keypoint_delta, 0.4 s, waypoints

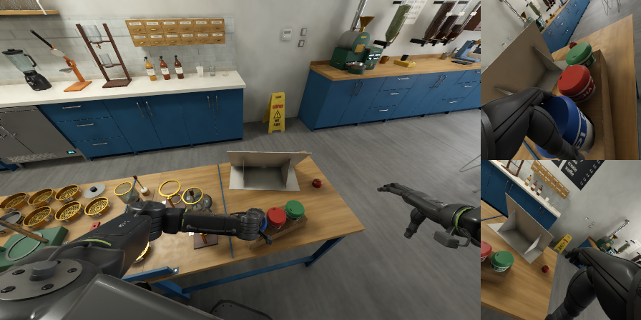R 428 419 225, -5 98 20, -3 -20 98, 81, tips 12 -24 96, 18 103 96, 3 103 97, -10 103 94, -24 99 77. L 72 675 300, -1 100 0, -43 0 -90, 81, tips 13 11 103, 18 -95 102, 3 -83 106, -10 -81 103, -23 -90 84. Base. Head 16 44. Camera 1591, 0 70 72, 100 0 0

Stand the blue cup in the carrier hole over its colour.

R500500500t500500500i500500499m500500500r500500500l499501499 L500523499503500508496500494t498484503i498513504m501512500r501504500l500500500 B500500500
